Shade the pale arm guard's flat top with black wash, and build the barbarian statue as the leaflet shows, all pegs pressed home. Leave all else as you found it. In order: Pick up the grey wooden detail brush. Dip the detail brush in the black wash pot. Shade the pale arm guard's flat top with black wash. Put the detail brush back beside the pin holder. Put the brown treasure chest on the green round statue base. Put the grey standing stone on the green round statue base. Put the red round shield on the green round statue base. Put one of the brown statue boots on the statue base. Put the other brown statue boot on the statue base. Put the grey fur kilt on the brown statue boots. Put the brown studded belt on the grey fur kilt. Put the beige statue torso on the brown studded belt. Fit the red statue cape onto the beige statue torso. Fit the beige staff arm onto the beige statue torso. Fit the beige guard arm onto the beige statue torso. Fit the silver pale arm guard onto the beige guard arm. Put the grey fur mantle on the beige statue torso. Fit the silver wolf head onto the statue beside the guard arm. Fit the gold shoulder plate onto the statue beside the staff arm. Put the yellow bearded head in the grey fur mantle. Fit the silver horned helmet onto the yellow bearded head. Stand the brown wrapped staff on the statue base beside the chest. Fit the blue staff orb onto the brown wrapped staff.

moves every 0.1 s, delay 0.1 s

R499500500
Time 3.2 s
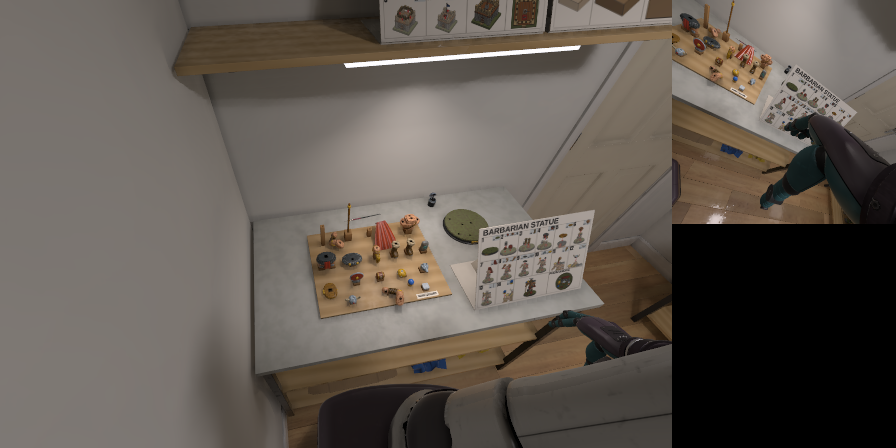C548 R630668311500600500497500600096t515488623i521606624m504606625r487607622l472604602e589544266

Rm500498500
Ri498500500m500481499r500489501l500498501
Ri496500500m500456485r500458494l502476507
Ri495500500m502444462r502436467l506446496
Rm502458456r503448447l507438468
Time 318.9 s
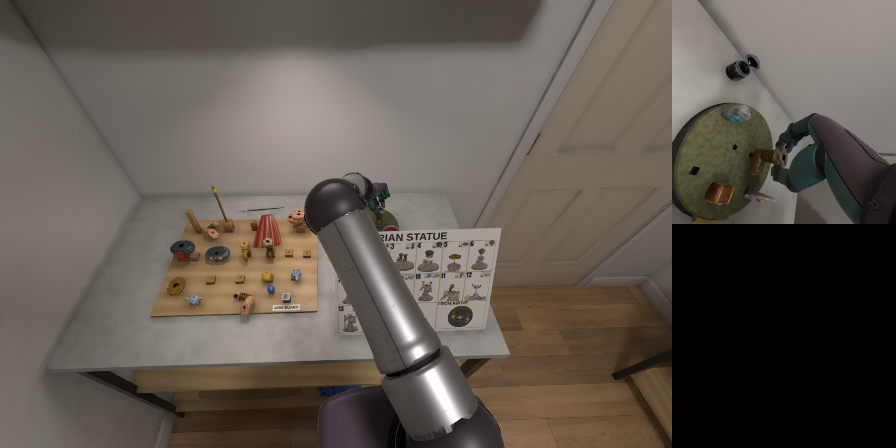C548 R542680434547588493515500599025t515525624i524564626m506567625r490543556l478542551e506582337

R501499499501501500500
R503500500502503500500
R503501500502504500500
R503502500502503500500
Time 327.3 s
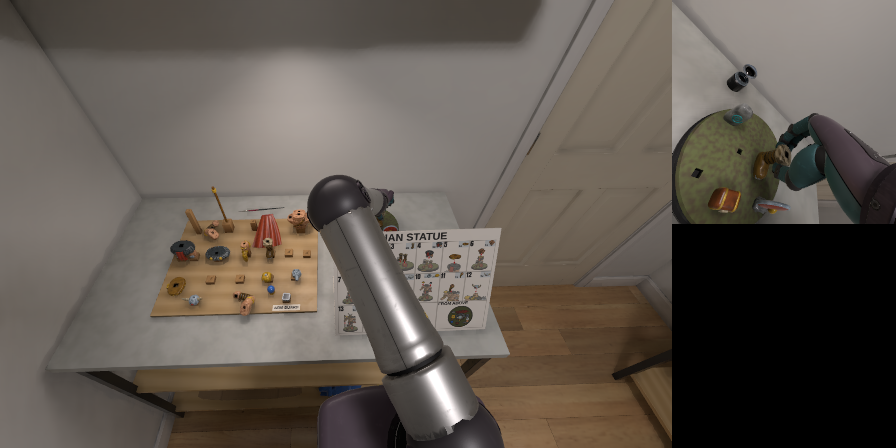C548 R544685434531594511506486599018t515530623i523562625m506563625r490543556l478542551e507581337

R501503499
R501502499
R501502499
R501502499
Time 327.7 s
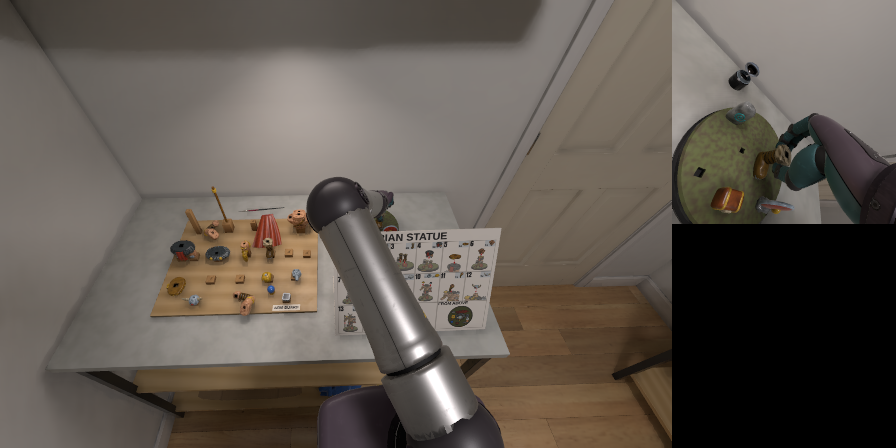C548 R544686434531594511506486599018t515530623i523562625m506563625r490543556l478542551e507582338

R501502499
R501499499t502516495i499488496
Rt503518494i499487496m500494498
hold
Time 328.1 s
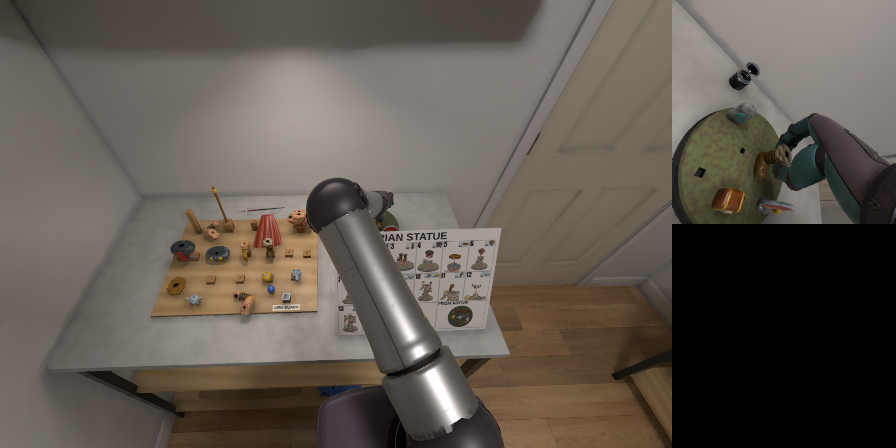C549 R538690431531594511507486599017t515530623i524562625m506563625r490543556l478542551e500586335

hold
hold
hold
Rm500495498
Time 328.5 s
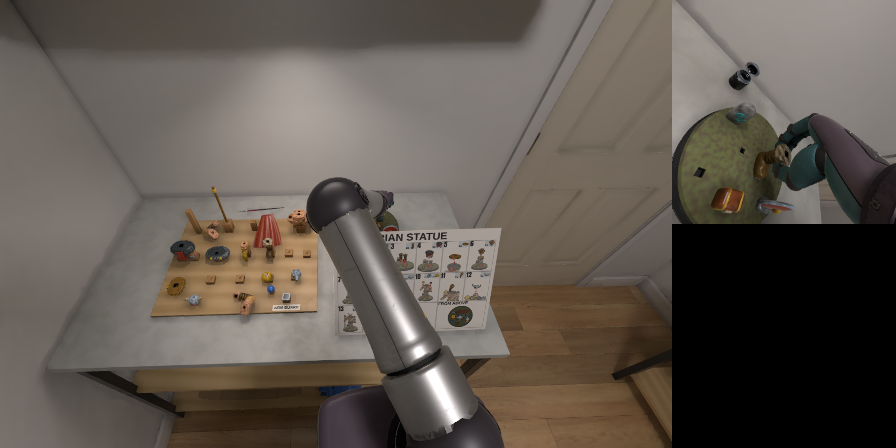C548 R544686434531594511506486599017t515530623i524562625m506563625r490543556l478542551e507582338

Rt501508498i499494498m500498499
Rt500499500i500501500m500501500
Rt500498500i500502500m500502500
Rt500496500i500504500m500504500
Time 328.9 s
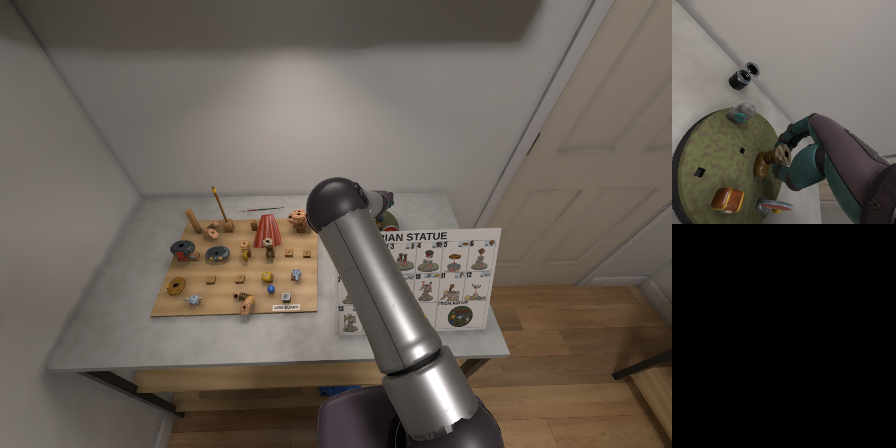C548 R544686434531594511506486599020t515529623i525563626m506564625r490543556l478542551e507582338

Rt500490500i500512500m500511500r500498502l500499502
Rt500489501i499512500r500499504
Rt500494501i499508500r500498507l501498506
Ri499502500l501499503
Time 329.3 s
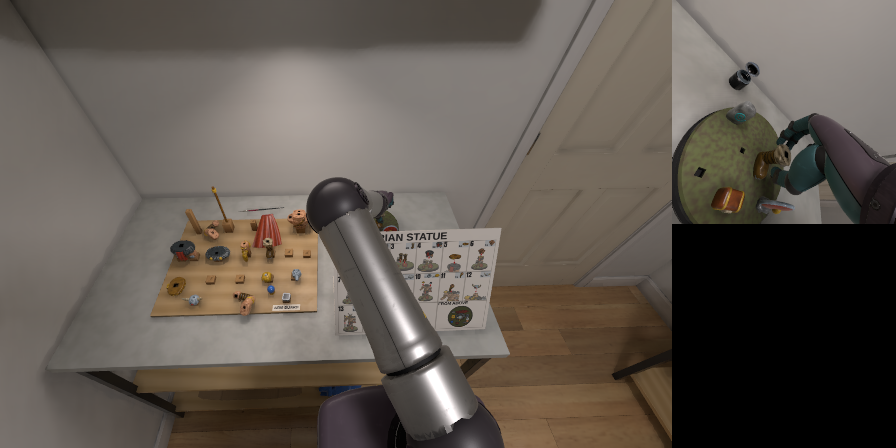C548 R544686434531594511506486599040t515519624i524575626m506574625r490542558l478541553e507582338

Ri500499500r500500504
Rr500500502l500500502
Rr500500502
hold
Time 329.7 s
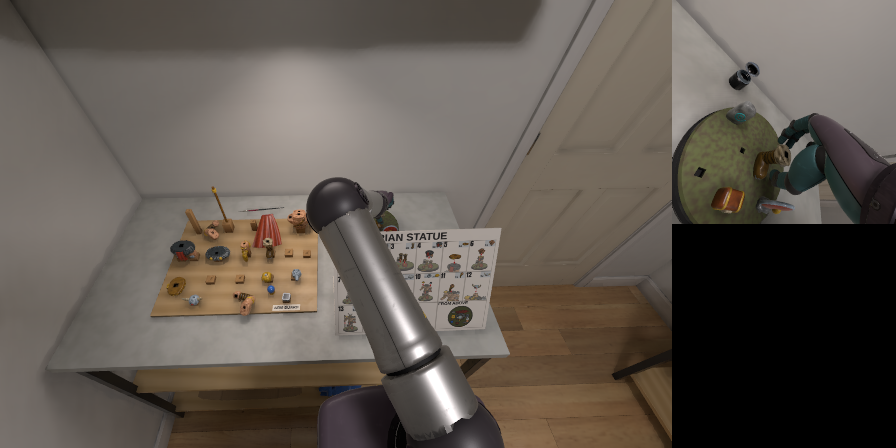C548 R544686434531594511506486599041t515519624i524575626m506575625r490541564l478540557e507582338

R501496499r500500502l500500502
R501490499r500499501
R501481499r500499501
R501471499l501499501
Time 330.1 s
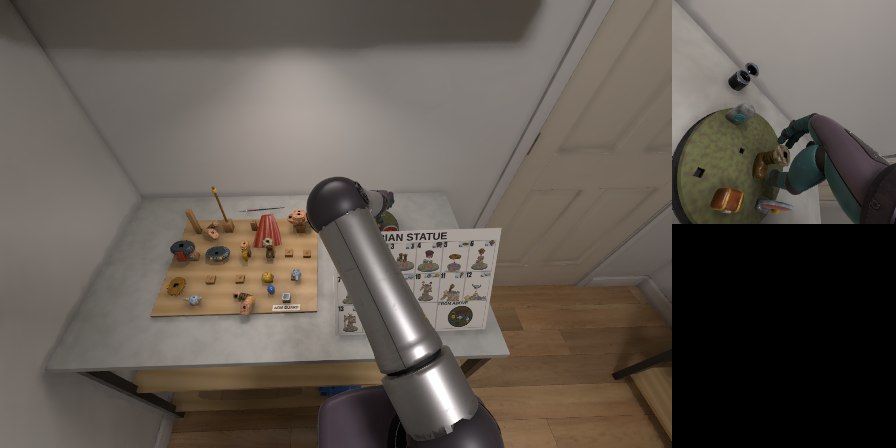C548 R544684434531594511506486599041t515519624i524575626m506575625r490540566l478540559e507580337

R496470497499501501500
R488474495
R474483490499502501500
R461489486498502501500
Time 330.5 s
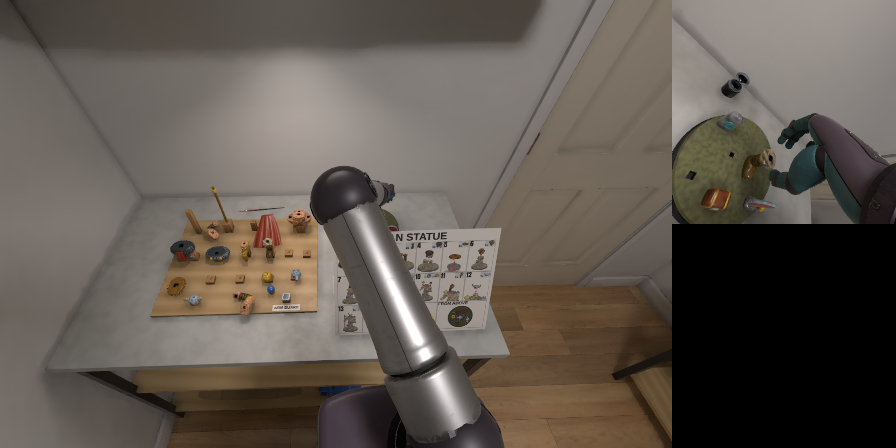C548 R541676433530595510507487599041t515519624i524575626m506575625r490540566l479539560e507573333

R449493482498502501500
R441494479498503501500
R437494477498503501500
R435494477497503501500
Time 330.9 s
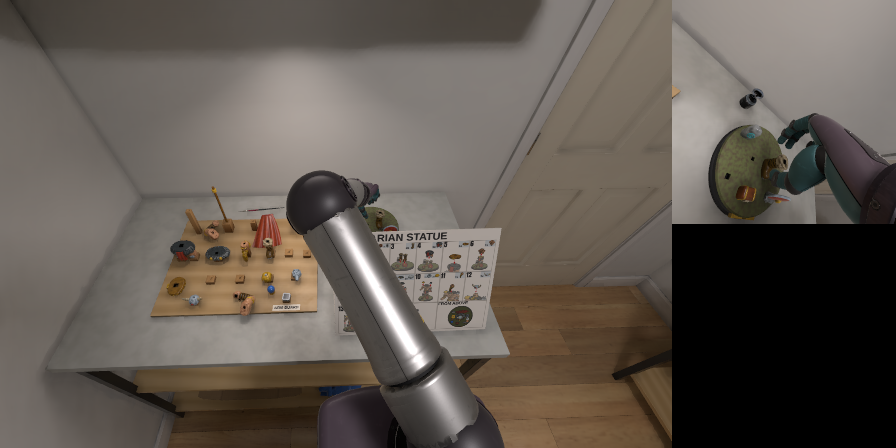C548 R521673426529595507510489599041t515519624i524575626m506575625r490540566l479539560e496572325

R435494477497503501500
R435494477497503501500
R435494476497503501500
R435494476497503501500
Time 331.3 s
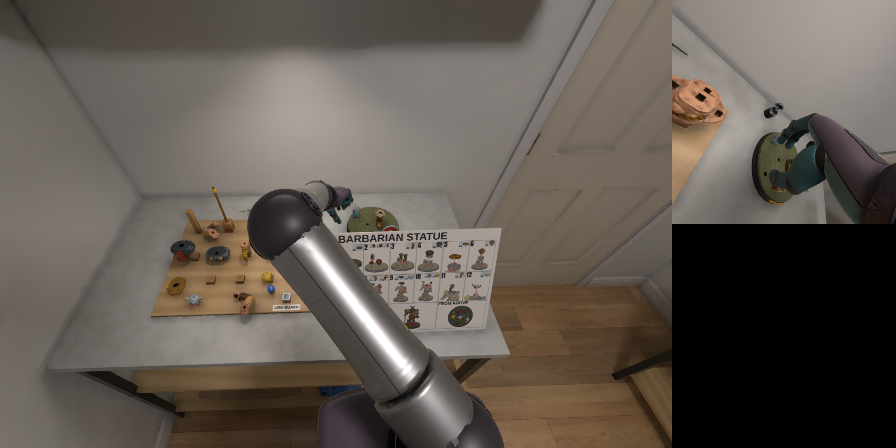C548 R499672418529596503514493599041t515519624i524575626m506575625r490540566l479539560e486572316

R435494476498503501500
R435494476498503502500
R435494476497503502500
R435494477
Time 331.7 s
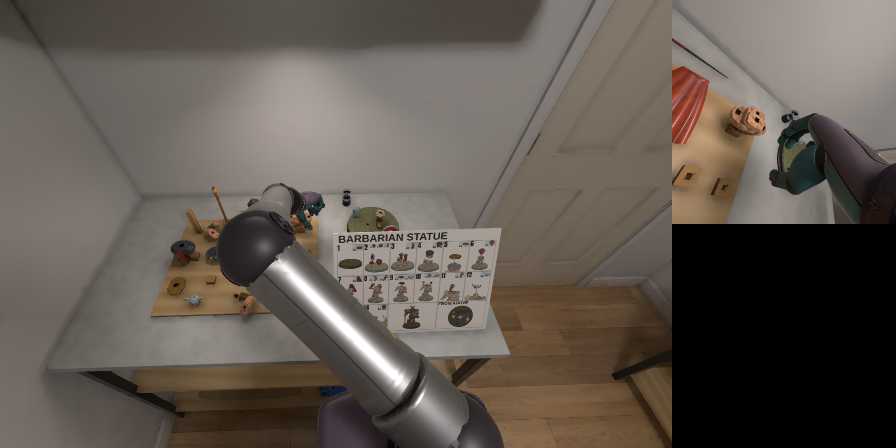C549 R474674409527596500518495598041t515519624i524575626m506575625r490540566l479539560e472578306

R437494478497502501500
R441495479498502501500
R451498481498502501500
R462502485498502501500
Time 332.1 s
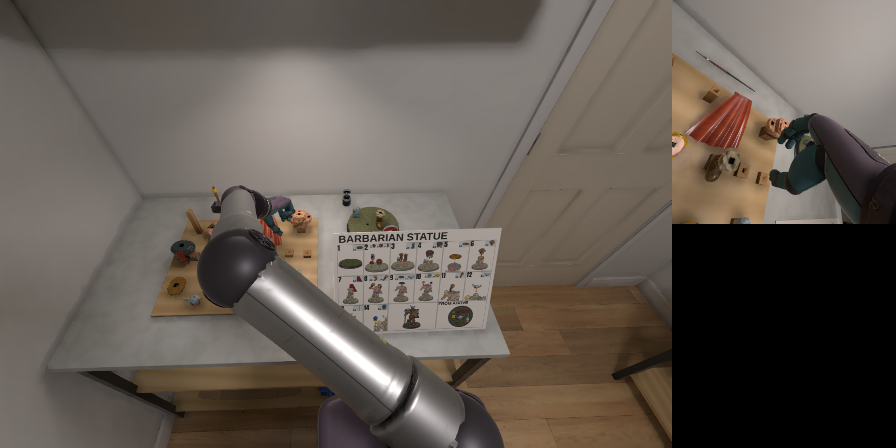C549 R453672402526596496521498598041t515519624i524575626m506575625r490540566l479539560e468582303

R477508490
R488513495499501501500
R496514498
R499511499
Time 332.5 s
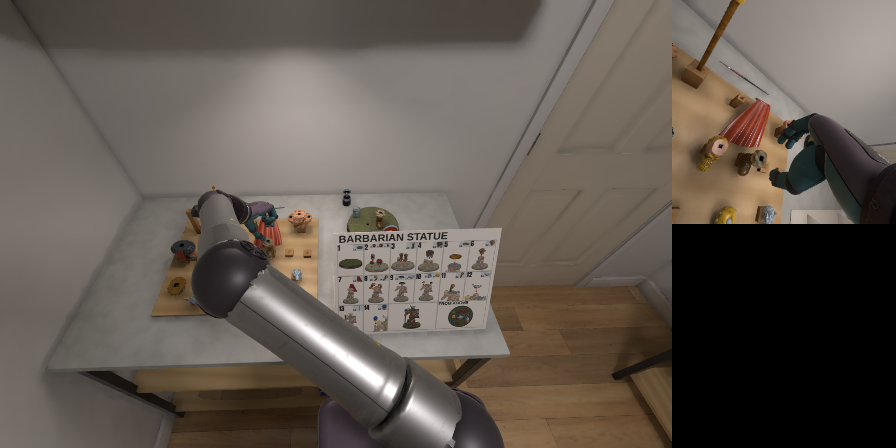C549 R445676399525597494523500597041t515519624i524575626m506575625r490540566l479539560e466586303

R501506499
hold
hold
hold
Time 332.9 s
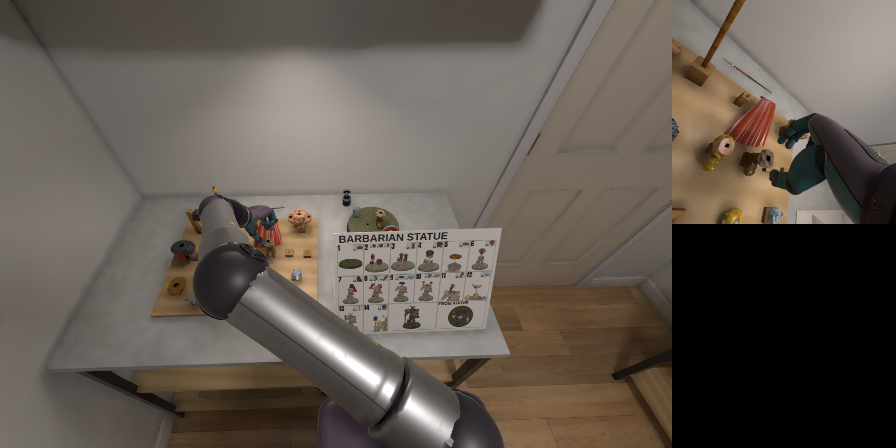C549 R445678399525597494522500597041t515519624i524575626m506575625r490540566l479539560e466587303

R501503499t500498500i500502500m500501501
R502508499
R502515499i500501500m500501500
R502518499
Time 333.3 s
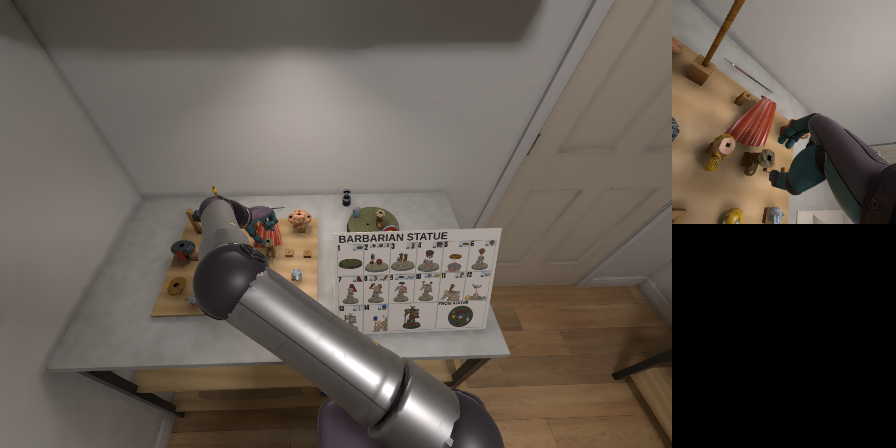C549 R445680399525597494523500597044t515517624i524576626m506576626r490540566l479539560e465589304

R501518499
R501515499
R501510499
R501506499
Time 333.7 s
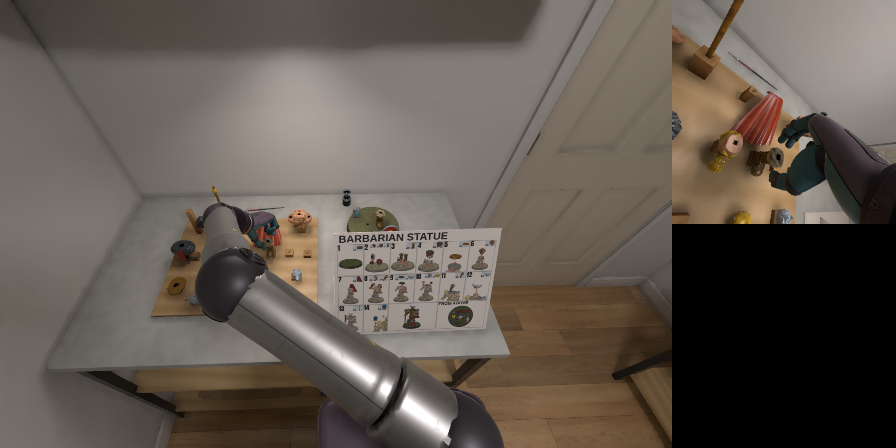C549 R445686399525597494522500597044t515517624i524576626m506576625r490540566l479539560e464592305

R501503499
hold
hold
hold
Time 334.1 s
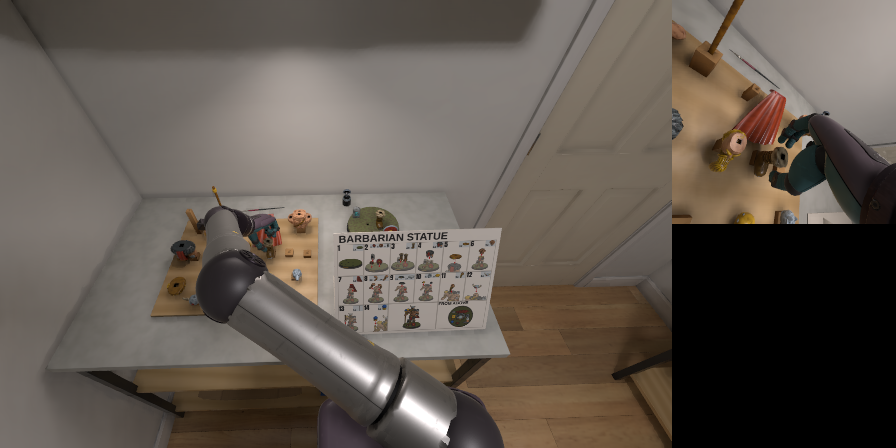C549 R445687399525597494523500597044t515517624i524576626m506576625r490540566l479539560e464593305

Rt500506500i500494500m500495500
hold
Ri500494500
Rt500505500i500494500m500495500
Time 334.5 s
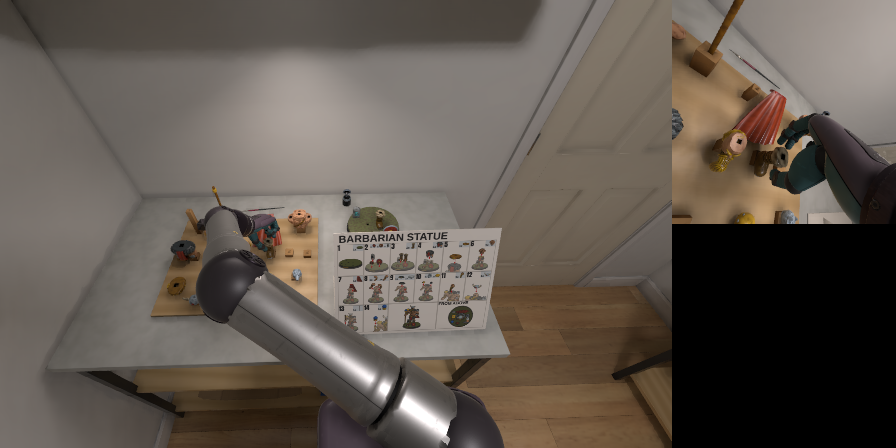C549 R445687399525597494522500597034t515522624i524571626m506572625r490540566l479539560e464593305

Rt500504500i500494500
Rt500504500i500494500m500495500
Rt501504499i500497499m500499499
Rt501515496i499494498m500495498r500500498l500501498
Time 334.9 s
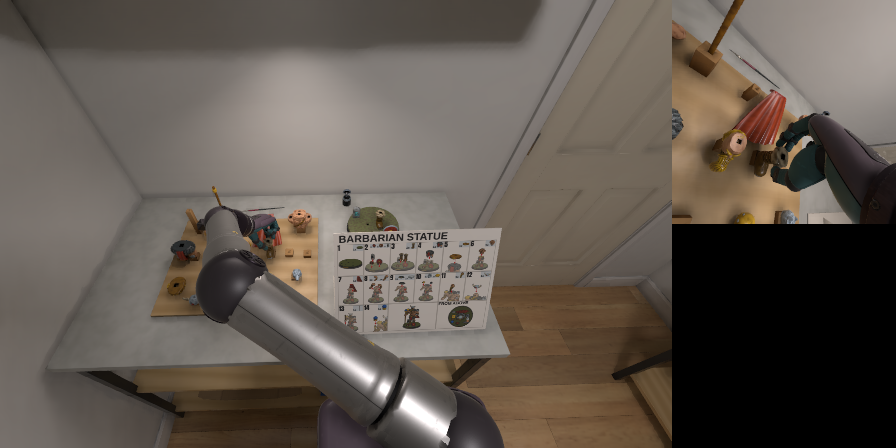C549 R445687399525597494522500597028t515524625i524566626m506568625r490540566l479539560e464593305

Rt502524492i498490496m500491496r500500497l500500497
Rt503526492i498487496m500489496l501500497
R501497499i498486496m499488496r500500497l501500497
R501492499r500500497
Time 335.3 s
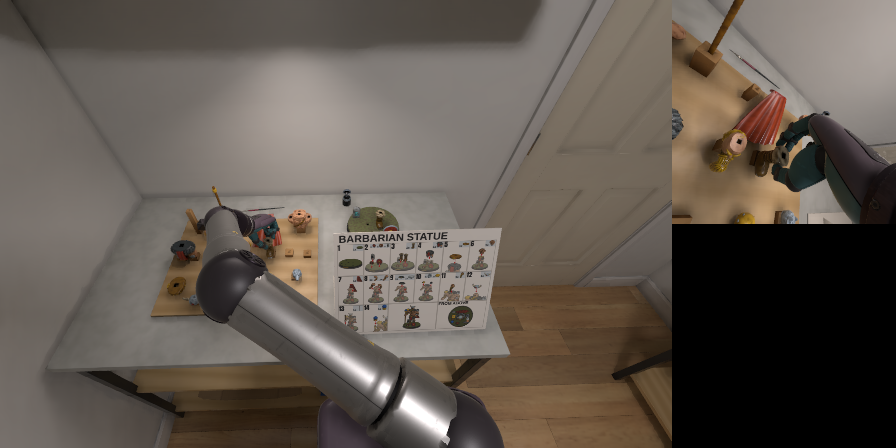C549 R445687399525597494522500597025t515527624i524566625m506568625r490540563l479539557e464593305

R501485499l500500498
R502474499m500489496r500500497l500500498
R505465500
R514458503r500501497l500501498
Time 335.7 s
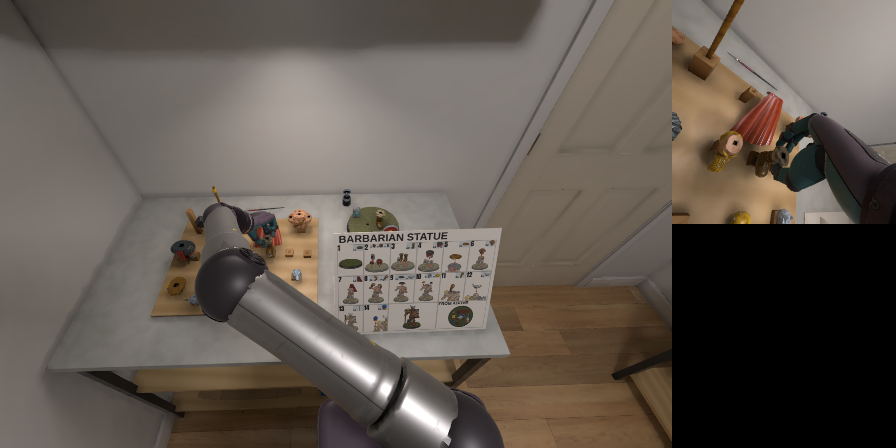C549 R445680399525597494523500597025t515527624i524566625m506567625r490540559l479539554e465588304

R526457508
R541465514
R552476519t502524492r500501498l500501498
R560485522
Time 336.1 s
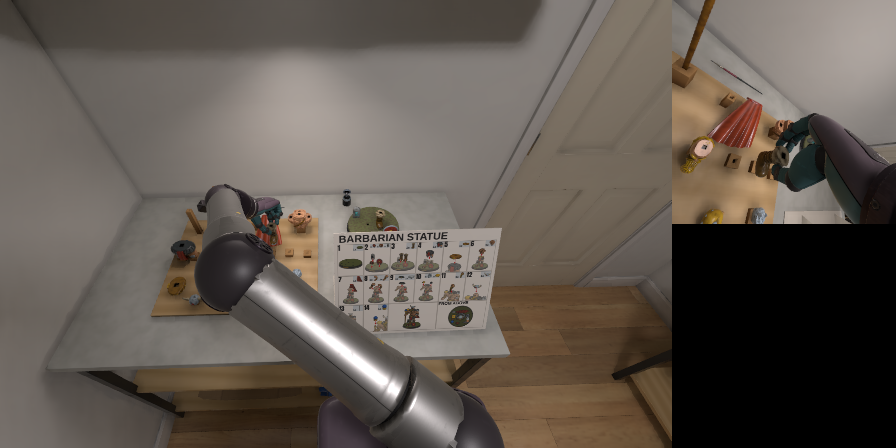C549 R454669402525597494522500597025t515527624i524566625m506567625r490541558l479540552e471578304

R564489523
R563490522t503524492r499502499l500501500
R558491520
R546492516
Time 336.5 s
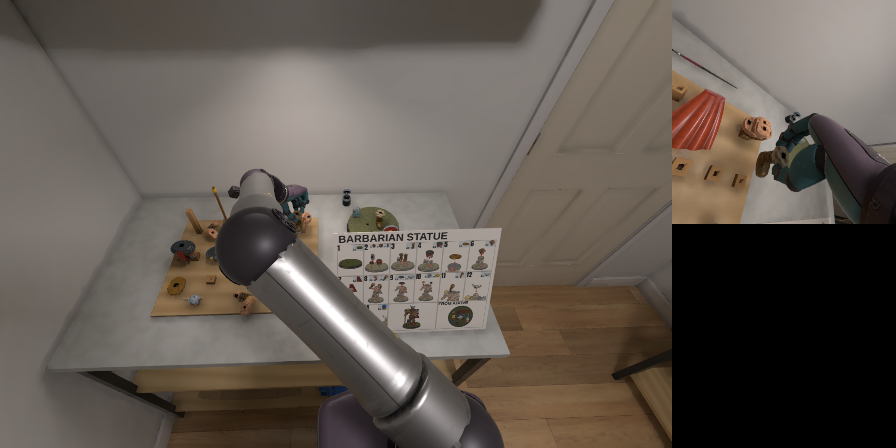C549 R477665411525597494522500597024t514527624i524566625m506567625r490543556l478542551e478572310

R533494511
R521496506
R513498503
hold
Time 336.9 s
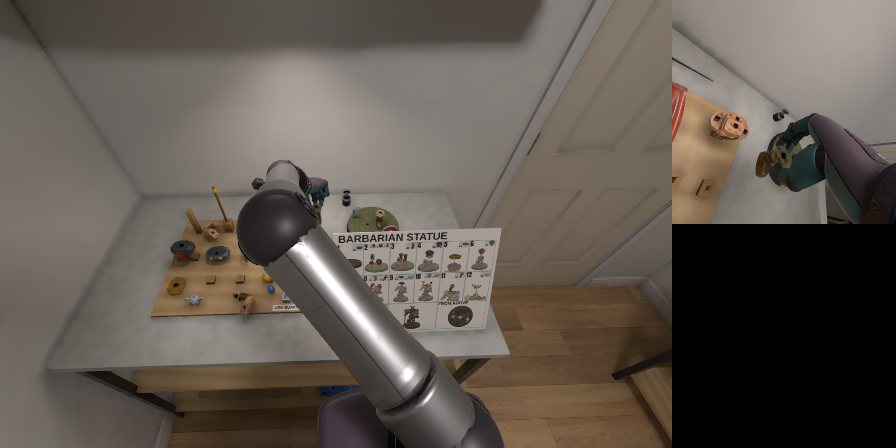C548 R491660416525597494521500598024t514527624i524566625m506567625r490543556l478542551e489567314

hold
hold
hold
R501501499
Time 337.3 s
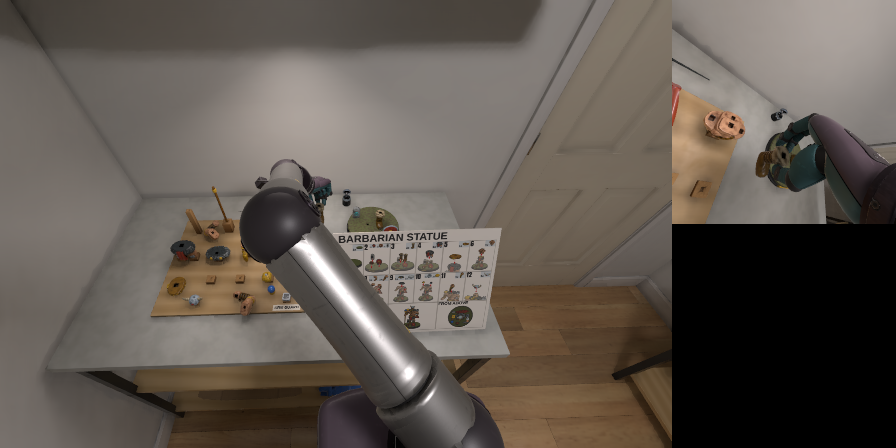C548 R492660417525597494521500598024t514527624i524566625m506567625r490543556l478542551e489567315

R501507499e502508502
R501516499e502517502
R501525499e501525502
R501529499e499529502
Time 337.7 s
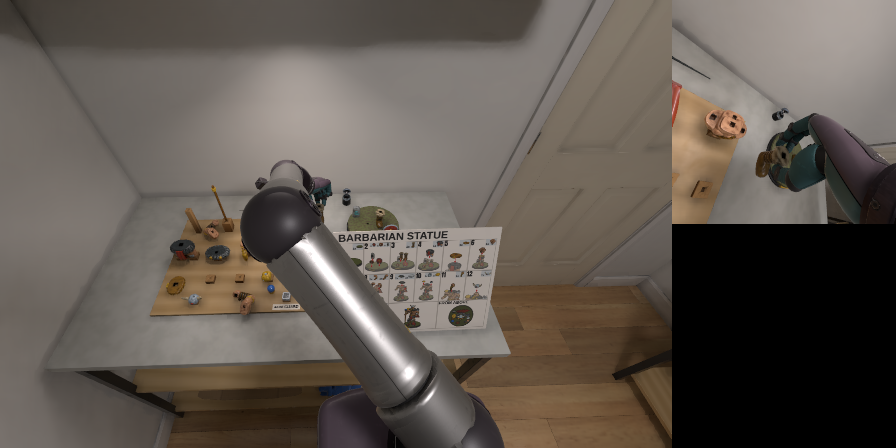C548 R486664413525597494522500598024t514527624i524566625m506567625r490543556l478542551e483570312

R501529499500499500500e499529501
R501528499e499529501
R501524499e500527500
R501518499e501523499
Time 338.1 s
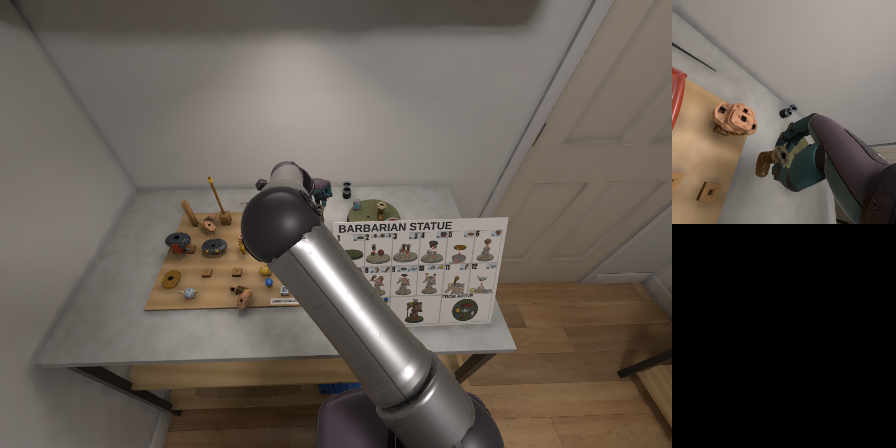C548 R487666417525597494522500598024t514527624i524566625m506567625r490543556l478542551e484573315

Ri498485495
hold
hold
hold
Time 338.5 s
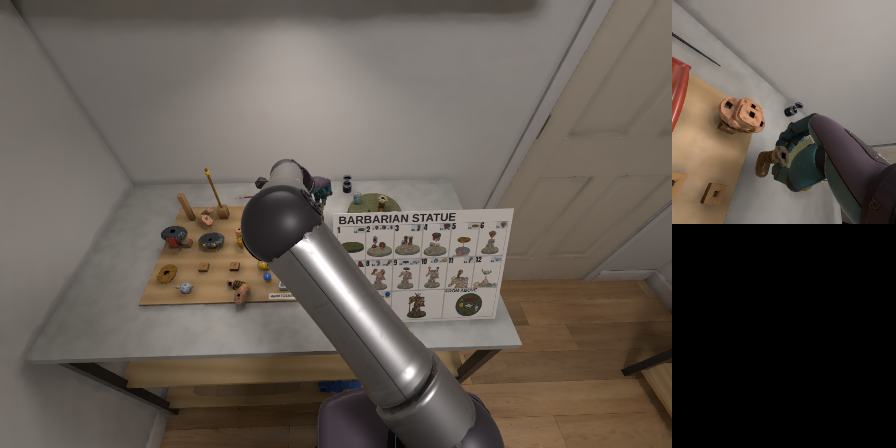C548 R486662413525597494521500598024t514527624i525566625m506567625r490543556l478542551e484569312

R506499501
R513498504
R526496508
R537494513
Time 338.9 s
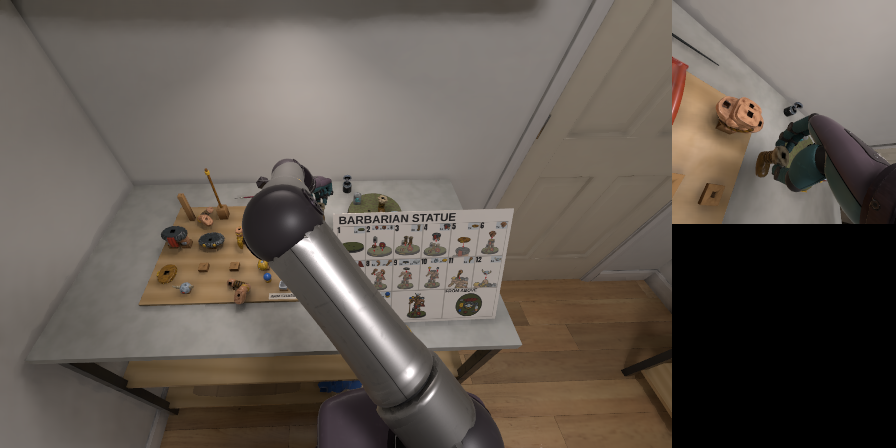C548 R489663417525597494521500598024t514527624i525565625m506567625r490543556l478542551e484569316

R549493518
R557492520
R561491522
R562491522501499500500
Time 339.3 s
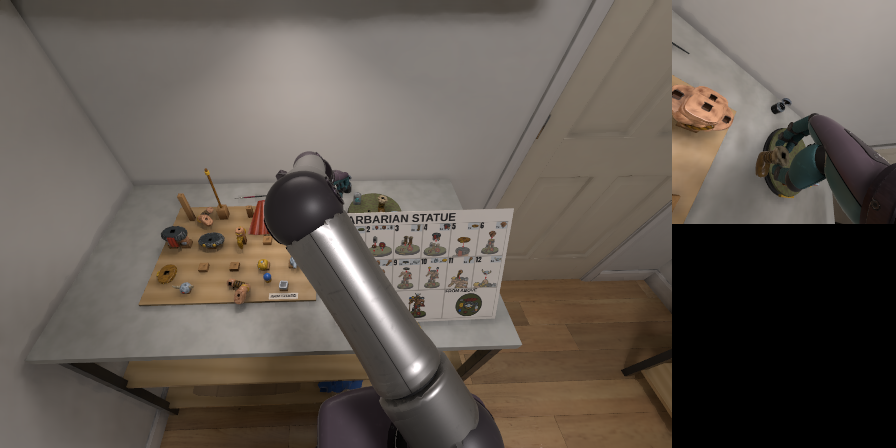C548 R506661424525597494521501598024t514527624i525565625m506567625r490543556l478542551e493567322

R557491520
R550494517t504524492i497485495
R537500513
R526507509
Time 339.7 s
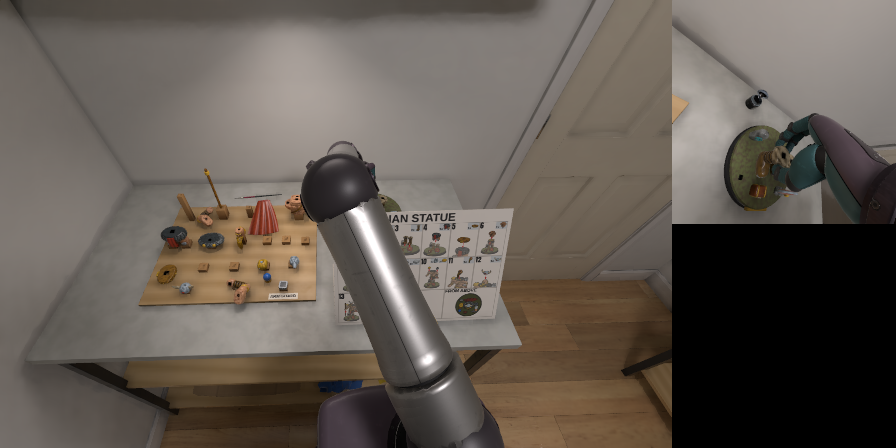C548 R524658428525597495520500598024t514527624i524566625m506567624r490543556l478542551e504565324

R515513504
R507515501
R502513500
R501509499
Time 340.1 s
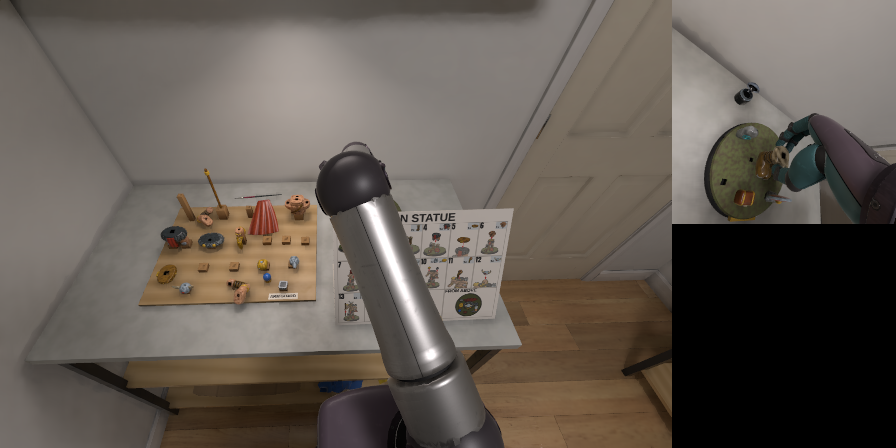C548 R527662429525597495520500598024t515527624i524566625m506567624r490543556l478542551e505568327

R501505499
hold
hold
hold
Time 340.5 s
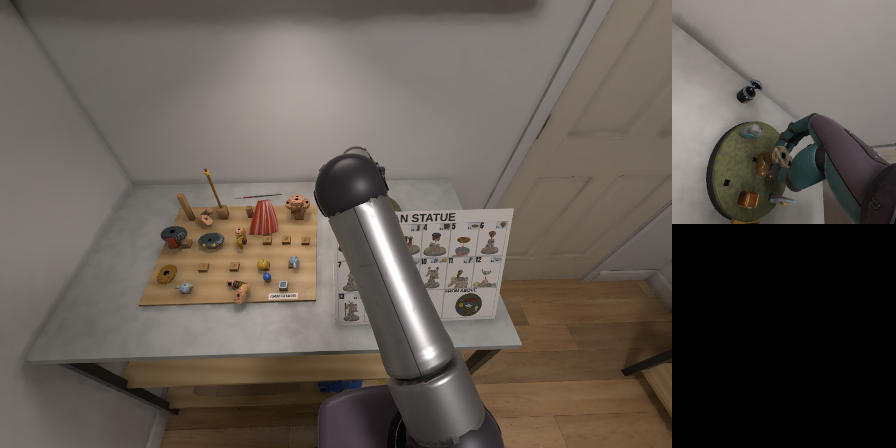C548 R527664429525597495520500598024t515527624i524566625m506567624r490543556l478542551e505569328

hold
R502500499501500502500
R502502498502500503500
R502503497503500504500
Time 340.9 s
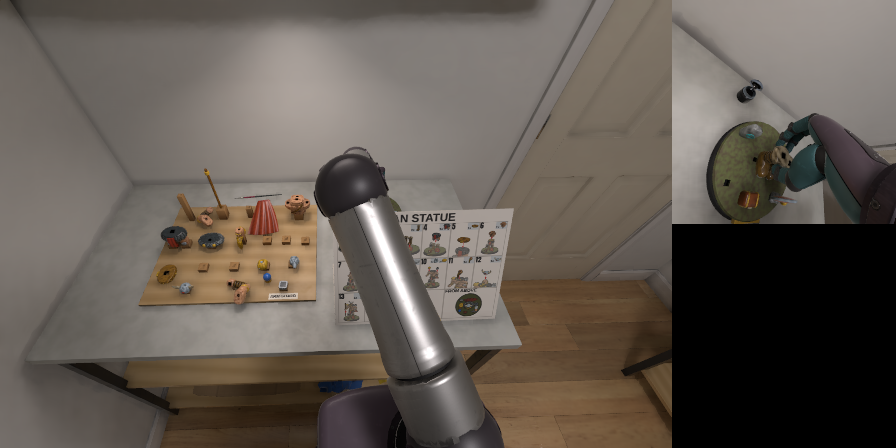C548 R527664429525597496520499598024t515527624i524566625m506567624r490543556l478542551e506568328

R502504497502500504500
R502503498
R502502499501500501500
R501502499
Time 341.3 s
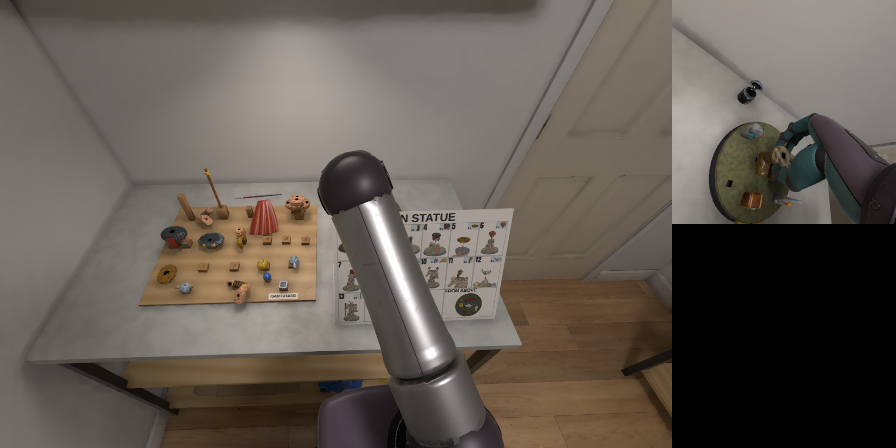C548 R527665429521598498520498598024t515527624i524566625m506567624r490543556l478542551e507568328

hold
hold
R501501499
R501501499
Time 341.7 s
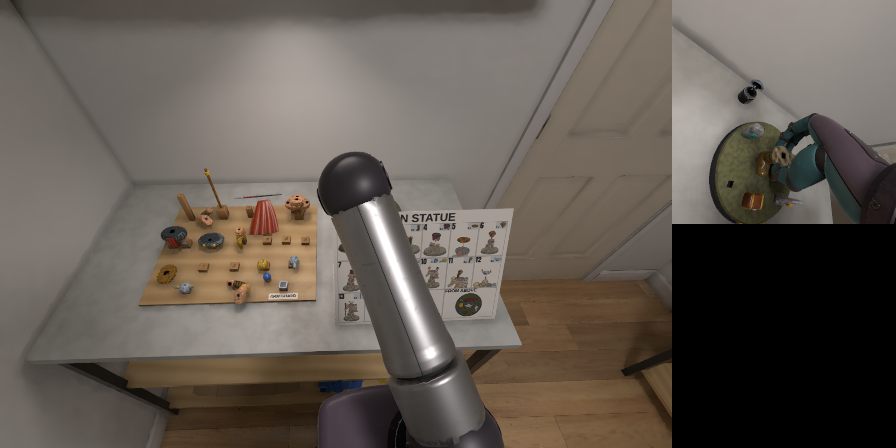C548 R527666429521598498520497598024t515527624i524566625m506567624r490543556l478542551e506568328

R501501499
R501501499
R501501499
R501501499t504524492m501490497
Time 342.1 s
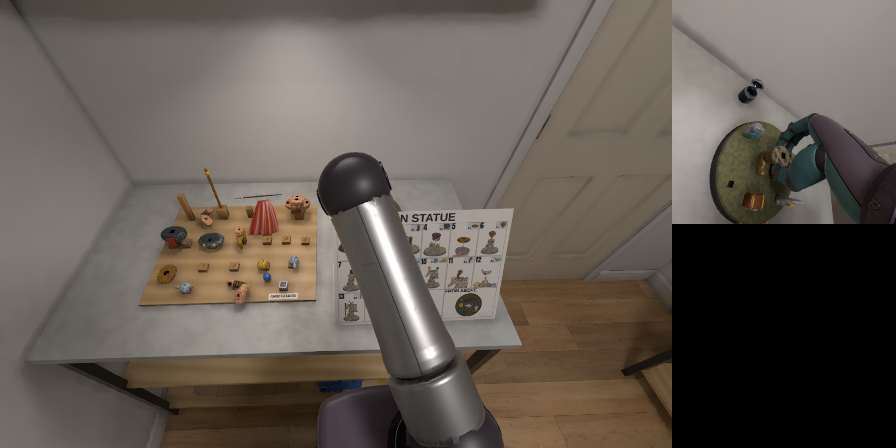C548 R527667429521598498520497598024t515527624i524566625m506567624r490543556l478542551e506568328

R501501499
R501503499
R501504499
R501504499
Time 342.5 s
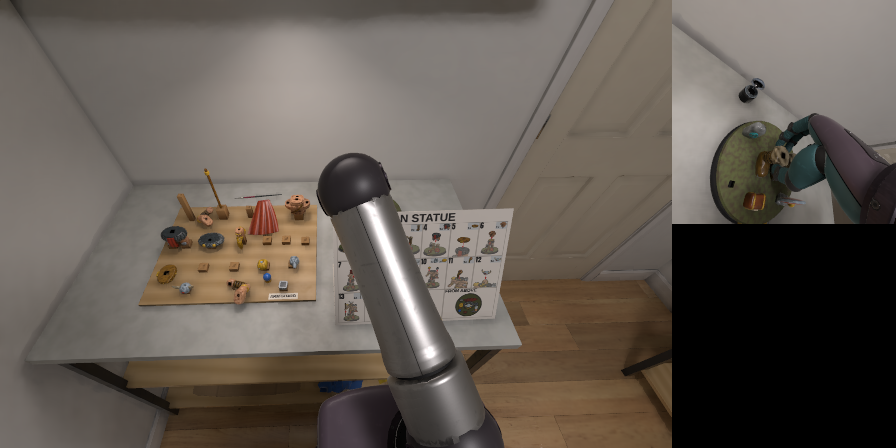C548 R528668429521598498520497598024t515527624i524566625m507567625r490543556l478542551e506569328

R500503499
R500502499
R501502499
R501502499
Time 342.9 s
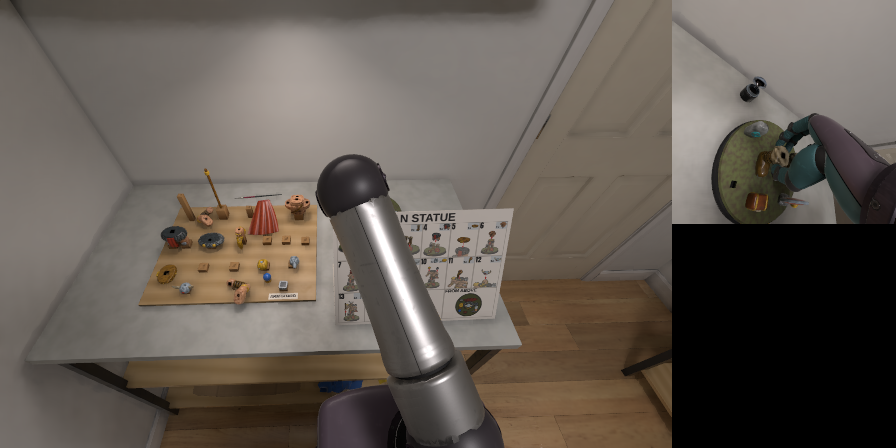C548 R527669429521598498520497598024t515527624i524566625m507567625r490543556l478542551e506570329

R501502499
R501502499
hold
R501499499
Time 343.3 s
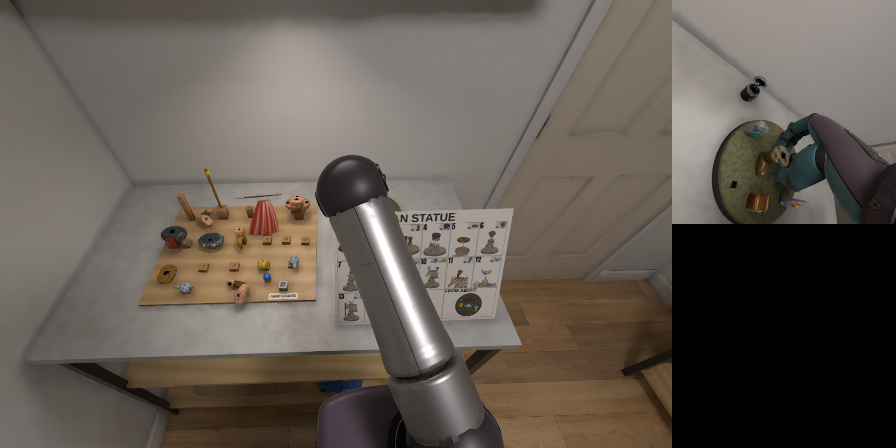C548 R527669429521598498520497598024t515527624i524565625m507567625r490543556l478542551e505570329

hold
hold
hold
hold
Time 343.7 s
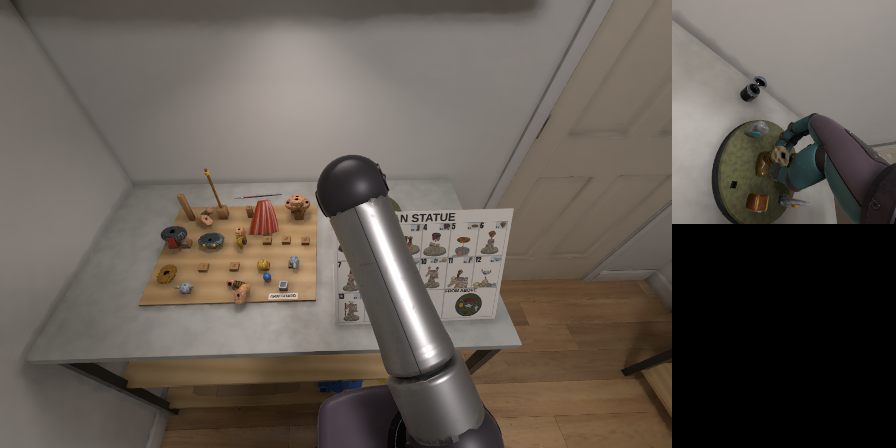C548 R527669429521598498520497598024t515527624i524566625m507567625r490543556l478542551e506570329

hold
Rt503516496i498490497m499494498
Rt501504499i499498499m500498499
Rt500498500i500502500m500501500
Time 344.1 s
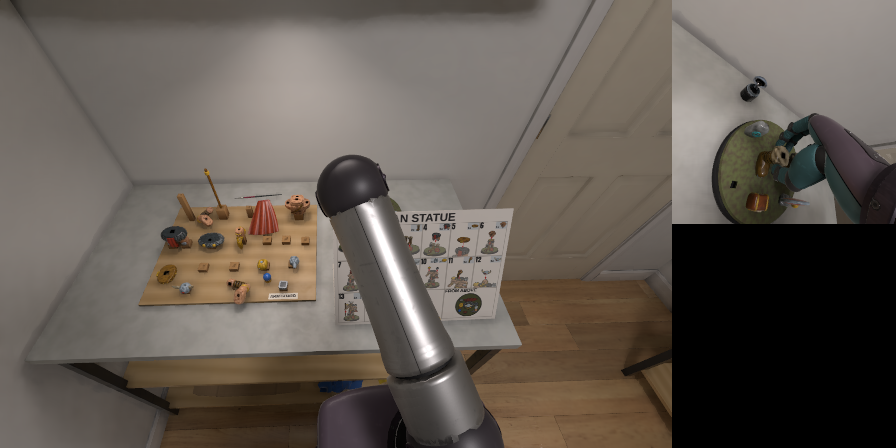C548 R527669429521598498520497598025t515526624i524566625m506567625r490543556l478542551e506570329

Rt500497500i500503500m501504500
Rt500494500i500507500m500507500r500500501l500500501
Rt500493500i500508500m500508500r500498504l501498503
Rt500495500i500506500m499504500r500499503l501497504
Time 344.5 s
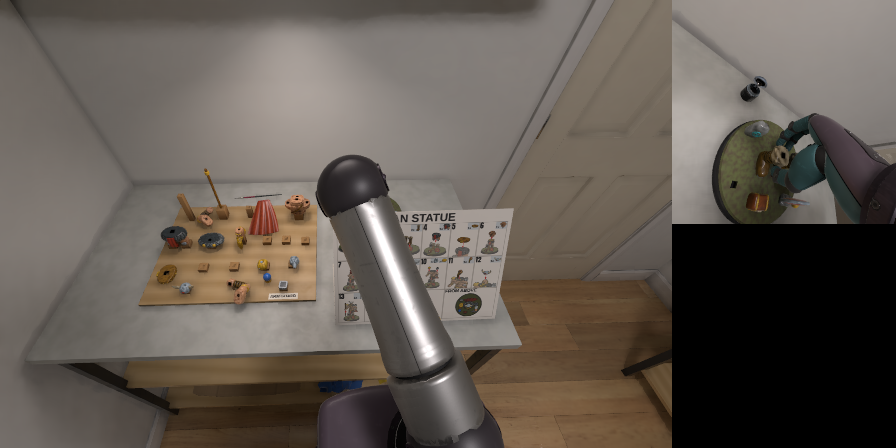C548 R527669429521598498520497598035t515522624i524571625m507573625r490543556l478542552e506570329

Rt500498500i499502500r500498506l500499504
Rl500499502
Rr500500504l500500502
R500498499r500500502
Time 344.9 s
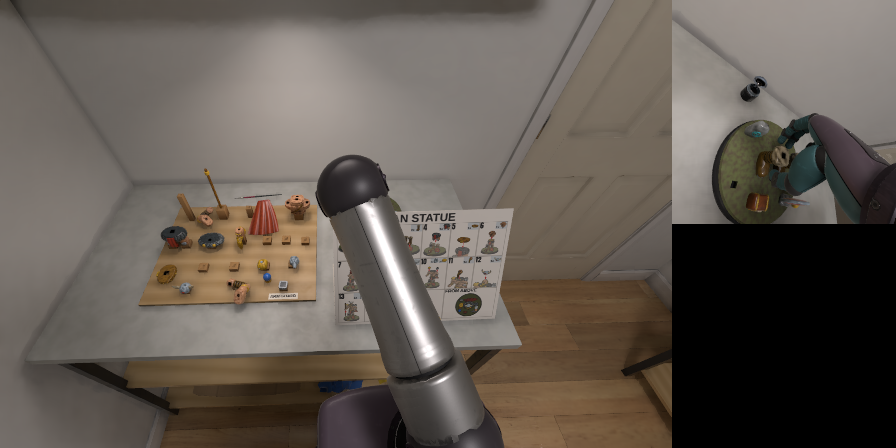C548 R527669429521598498520497598042t515518624i524575625m506575625r490540563l478540556e506570329

R499493499r500500502l501500502
R497485499r500500502
R495473500500499500500r500500502l500500502
R490463500500498499500l500500502
